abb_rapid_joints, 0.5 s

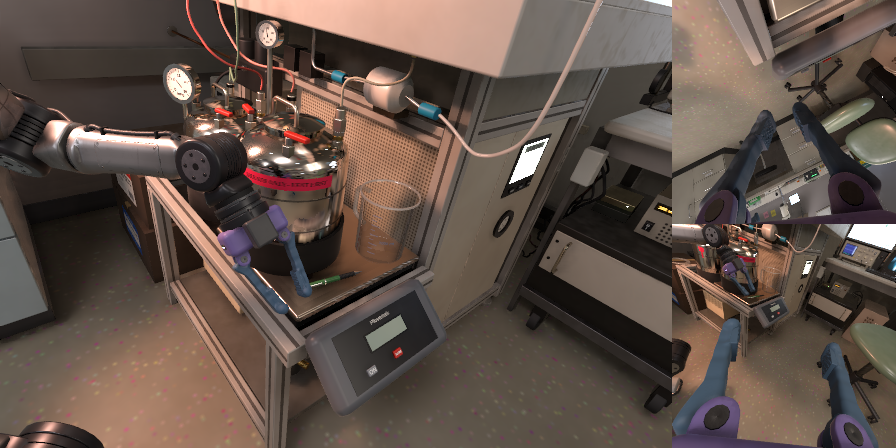R joints 13 28 -14 106 -85 63 -59, 479 -117 732, 25 94 -23, 97 -26 -1, 100. L joints -15 37 4 116 47 -61 -38, 438 348 583, 58 -27 -77, 67 69 26, 24. Torso joints 31. Camera 499 -32 958, -2 84 -54, 99 10 11
T_ROB_R: MoveAbsJ [13.2,28.3,-13.9,105.8,-85.0,62.9,-58.6], vmax, fine, tool0;
T_ROB_R: g_MoveTo 100.0;
T_ROB_L: MoveAbsJ [-14.5,37.1,4.3,116.3,46.5,-60.5,-38.3], vmax, fine, tool0;
T_ROB_L: g_MoveTo 23.7;
Set_torso [31.1];

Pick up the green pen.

T_ROB_R: MoveAbsJ [13.2,28.3,-13.9,105.7,-85.0,62.9,-58.7], vmax, fine, tool0;
T_ROB_L: MoveAbsJ [1.7,46.9,-17.9,112.7,25.7,-70.3,-58.4], vmax, fine, tool0;
